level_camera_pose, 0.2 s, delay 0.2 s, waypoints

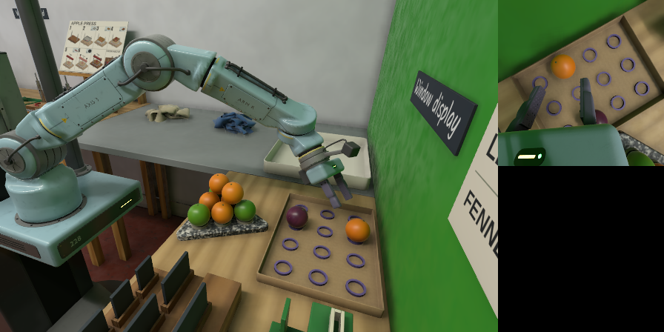R 194 327 486, 44 72 -54, -64 -17 -75, 58. Base. Camera 426, 1 45 89, 100 -2 0
R549582372544572446436483425058 B500500500

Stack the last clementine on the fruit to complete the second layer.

R556585369546571448439483423058
